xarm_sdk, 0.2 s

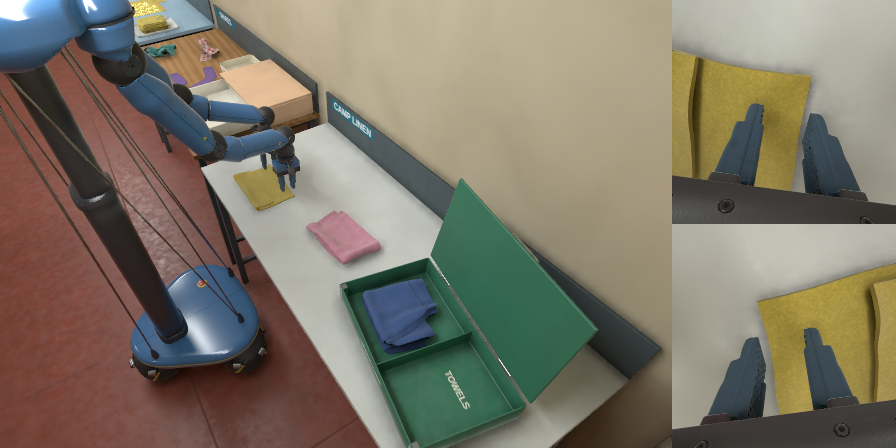R 504 -96 37, -8 0 -100, -99 9 8, 34. L 515 80 35, -9 1 -100, 99 -6 -9, 34. Base. Camera -36 -1313 1111, 38 60 -70, 83 -56 -4
right.set_servo_cartesian([504.2, -96.3, 37.1, 175.2, -0.3, -94.9])
right.set_gripper_position(304)
left.set_servo_cartesian([515.3, 79.5, 34.7, -175.0, -0.1, 86.4])
left.set_gripper_position(308)
base.move(0.0, 0.0, 0.0)

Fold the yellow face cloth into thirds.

right.set_servo_cartesian([505.5, -96.9, 22.8, 175.7, -0.4, -95.0])
left.set_servo_cartesian([515.4, 79.5, 20.4, -175.5, 0.0, 86.4])
